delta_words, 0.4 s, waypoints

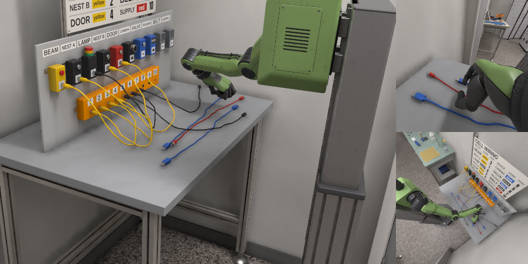R 138 629 1820, 16 87 46, 93 1 -35, 11, tips 17 29 106, 18 65 108, 6 43 74, -10 40 66. Base. Camera 676, 2 40 92, 100 -6 0

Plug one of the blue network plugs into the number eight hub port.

R right 31 down 19 near 21 tipnear 8 cw 13 tipright 5 open 1t501500500m500500500r500500500 B500500500
